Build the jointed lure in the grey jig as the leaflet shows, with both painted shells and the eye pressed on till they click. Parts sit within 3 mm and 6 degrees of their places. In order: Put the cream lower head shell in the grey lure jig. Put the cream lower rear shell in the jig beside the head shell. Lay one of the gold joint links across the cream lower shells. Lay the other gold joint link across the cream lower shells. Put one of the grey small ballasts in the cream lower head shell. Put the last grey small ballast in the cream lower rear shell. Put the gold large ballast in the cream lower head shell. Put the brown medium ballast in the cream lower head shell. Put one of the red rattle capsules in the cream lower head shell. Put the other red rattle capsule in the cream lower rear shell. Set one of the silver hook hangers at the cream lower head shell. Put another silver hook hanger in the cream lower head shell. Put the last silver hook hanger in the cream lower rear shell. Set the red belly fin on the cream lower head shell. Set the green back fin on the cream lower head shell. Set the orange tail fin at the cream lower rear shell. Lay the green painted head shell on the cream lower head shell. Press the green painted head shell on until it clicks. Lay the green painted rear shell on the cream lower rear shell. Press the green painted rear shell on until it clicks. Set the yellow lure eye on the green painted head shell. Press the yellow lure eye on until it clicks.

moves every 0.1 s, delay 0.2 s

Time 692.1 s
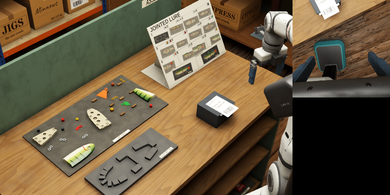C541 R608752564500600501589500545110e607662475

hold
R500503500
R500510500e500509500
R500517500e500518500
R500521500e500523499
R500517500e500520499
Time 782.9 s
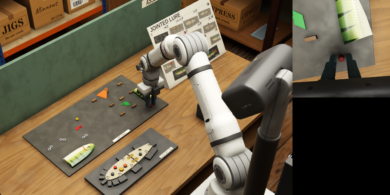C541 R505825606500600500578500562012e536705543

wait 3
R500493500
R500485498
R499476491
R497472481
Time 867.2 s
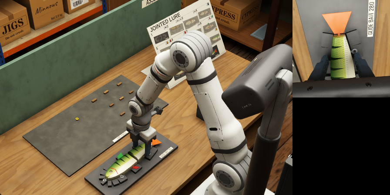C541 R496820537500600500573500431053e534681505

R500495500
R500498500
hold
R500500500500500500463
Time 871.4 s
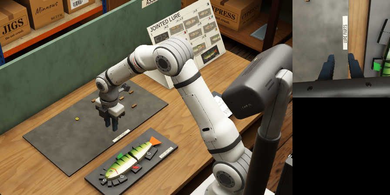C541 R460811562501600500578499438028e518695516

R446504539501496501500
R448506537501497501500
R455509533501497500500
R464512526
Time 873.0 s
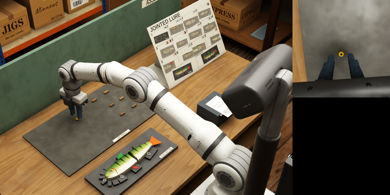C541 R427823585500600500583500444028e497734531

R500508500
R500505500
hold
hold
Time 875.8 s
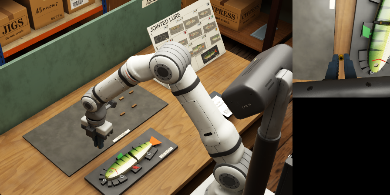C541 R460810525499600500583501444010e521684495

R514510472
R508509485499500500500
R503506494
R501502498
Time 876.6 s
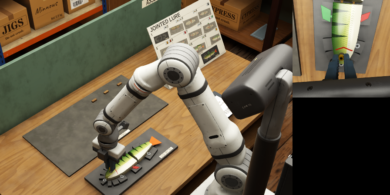C541 R468814509500600500584500445010e523682489

R500507499
R500505499
R500504499
R500504500
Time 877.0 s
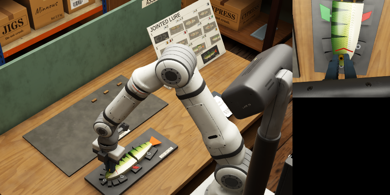C541 R468817508500600500584500445010e521683490

R500503500
R500502500
R500502500
hold
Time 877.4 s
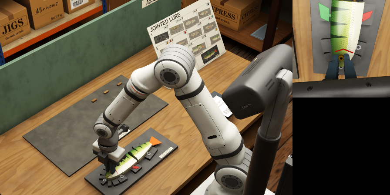C541 R468818508500600500584500445010e521683490

hold
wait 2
R500502500500500500506
hold
hold
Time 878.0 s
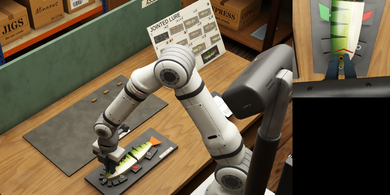C541 R468818508500600500584500445010e520683490

R500497500
R500494500
R500494500
R500496500
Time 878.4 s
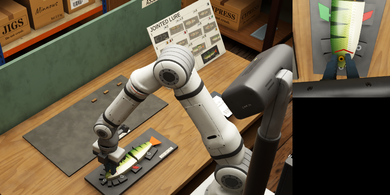C541 R468818508500600500584500445016e521683490

R500498500
hold
R501499500500500500484
hold
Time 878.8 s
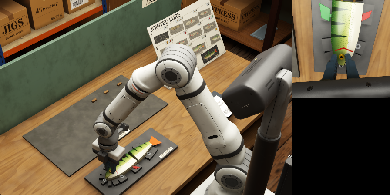C541 R468816508500600500584500445016e522683490

hold
hold
hold
hold
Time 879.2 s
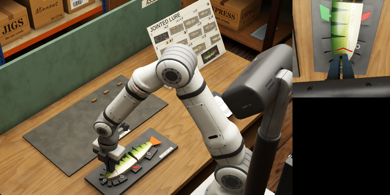C541 R468816508500600500584500445000e522682490

hold
R500501500
R500503500
R500504500
R500504500
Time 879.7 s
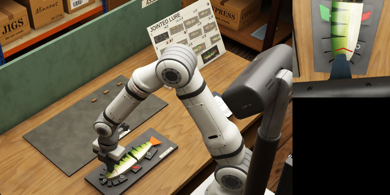C541 R468816508500600500584500445000e521683490

R500503500
hold
hold
hold
hold
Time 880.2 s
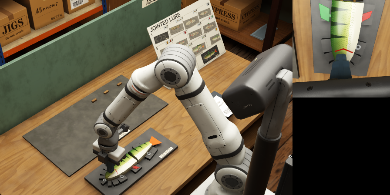C541 R468817508500600500584500445000e521683490

hold
hold
hold
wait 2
R500504500
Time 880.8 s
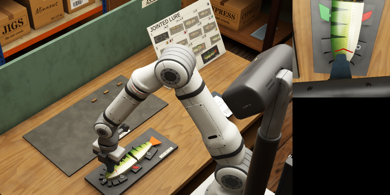C541 R468817508500600500584500445000e521683490

R500505500
R500506500
R500507500
R500507500
hold
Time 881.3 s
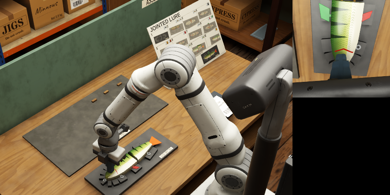C541 R468817508500600500584500445000e521683490

hold
hold
hold
hold
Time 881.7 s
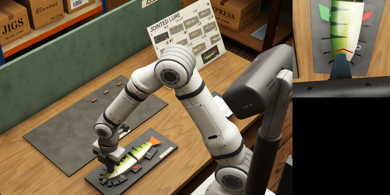C541 R468817508500600500584500445000e521683490

hold
hold
hold
R500507500
hold
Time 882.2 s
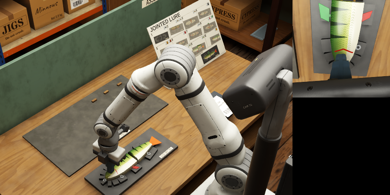C541 R468817508500600500584500445000e521683490

hold
R500498500
R501487500500500500540
R503465499500500500540
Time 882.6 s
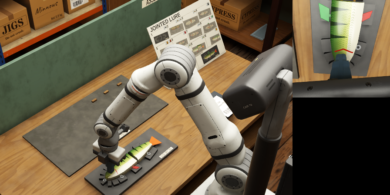C541 R468817508500600500584500445000e521683490

R508446497500500500540
R515442495500500500540
R521450493500500500540
R520466493500500499540
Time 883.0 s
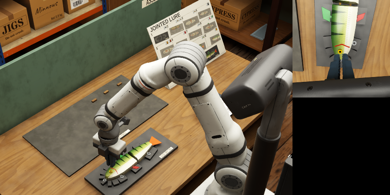C541 R470802508499600500584501445014e535675485

R515480494500500499540
R508493497500500499540
R503498499500500500535
hold
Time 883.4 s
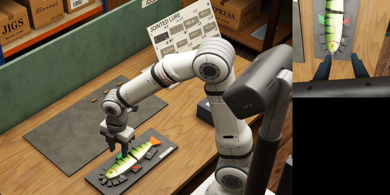C541 R477789505500600500584500445050e547671481

hold
hold
hold
hold
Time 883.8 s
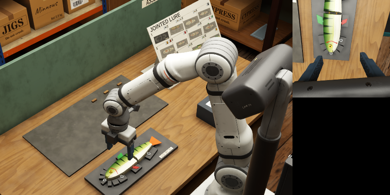C541 R478789505500600500584500445080e547671481

hold
hold
hold
hold
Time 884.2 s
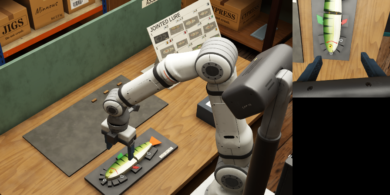C541 R478789505500600500584500445080e547671481

hold
hold
hold
hold
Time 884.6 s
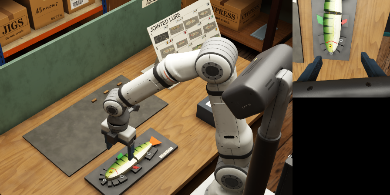C541 R478789505500600500584500445080e547671481

done
